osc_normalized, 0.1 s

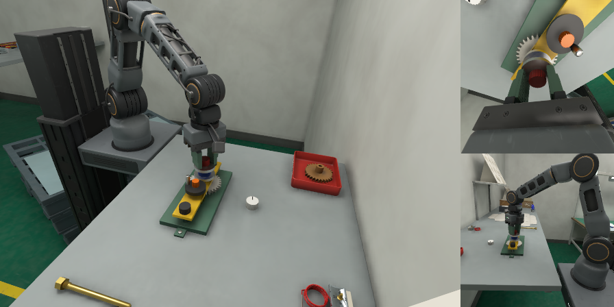R 430 -212 105, -1 0 -100, -68 -74 1, 34. Base. Camera 621 -750 482, -19 83 -53, 97 25 5

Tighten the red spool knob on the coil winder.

[0.000, 0.000, 0.000, 0.000, 0.000, 0.000, 1.00, 0.000, 0.000, 0.000]
